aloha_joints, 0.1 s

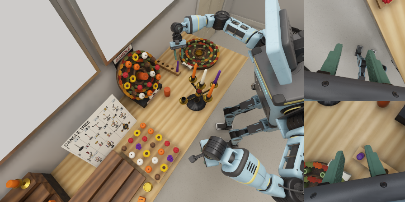R joints 120 56 -92 70 -58 89 -83, 564 -362 199, -6 50 -86, 99 12 -1, 38. L joints 127 57 -84 92 -83 105 -137, 519 361 270, 0 0 -100, 10 -99 0, 44. Torso joints 416. Base. Camera 698 472 1113, 8 -46 -88, -99 3 -11
[2.225, 0.988, -1.473, 1.605, -1.446, 1.836, -2.398, 0.40, 2.099, 0.974, -1.608, 1.214, -1.012, 1.551, -1.441, 0.35, 0.416, 0.000, 0.000, 0.000]

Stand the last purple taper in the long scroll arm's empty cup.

[2.224, 0.988, -1.473, 1.605, -1.446, 1.836, -2.398, 0.40, 2.084, 0.971, -1.607, 1.191, -1.014, 1.528, -1.434, 0.35, 0.416, 0.000, 0.000, 0.000]
